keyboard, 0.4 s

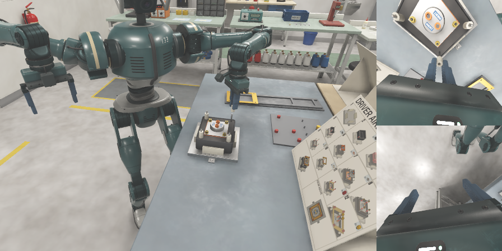R -424 369 671, 0 100 0, 79 0 62, 110. L 185 460 836, 0 100 -1, -30 1 95, 15. Base. Camera 604, 0 56 83, 100 -1 0

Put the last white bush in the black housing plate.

L> a1 f13 s1 x14
